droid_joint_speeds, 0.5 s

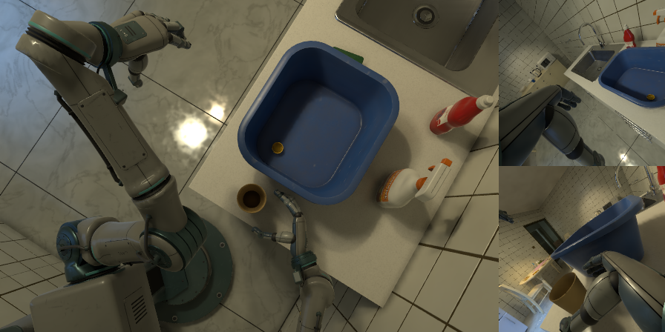R joints 80 29 89 88 -8 -43 6, 472 157 87, -67 69 -26, 72 70 1, 93, tips 15 -7 122, 21 101 119, 4 103 123, -13 103 119, -29 100 99. L joints 125 -14 -121 95 -146 134 68, 354 479 380, 0 0 -100, -90 -43 0, 93, tips 15 10 122, 21 -103 119, 4 -105 123, -13 -106 119, -28 -102 98. Torso joints 770. Camera 437 173 1033, 3 11 -99, 96 -28 -1

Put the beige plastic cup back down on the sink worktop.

[0.16, 0.34, 0.09, 0.20, 0.06, -0.23, 0.25, 0.00, 0.000, 0.000, 0.000, 0.000, 0.000, 0.000, 0.000, 0.000, 0.000, 0.000, 0.000, 0.000, 0.000, 0.000, 0.000, 0.00, 0.00, 0.00, -0.01, 0.00, 0.00, 0.00, 0.00, 0.000, 0.000, 0.000, 0.000, 0.000, 0.000, 0.000, 0.000, 0.000, 0.000, 0.000, 0.000, 0.000, 0.000, 0.000, -0.001]
